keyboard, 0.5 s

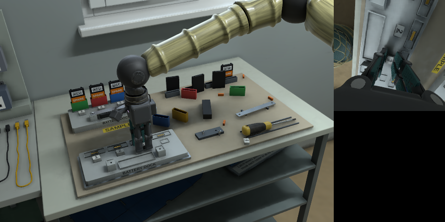R -106 610 794, 0 100 0, -36 0 93, 22. Base. Camera 667, -3 54 84, 100 5 0

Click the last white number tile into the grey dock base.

> d10 r37 w1 e7
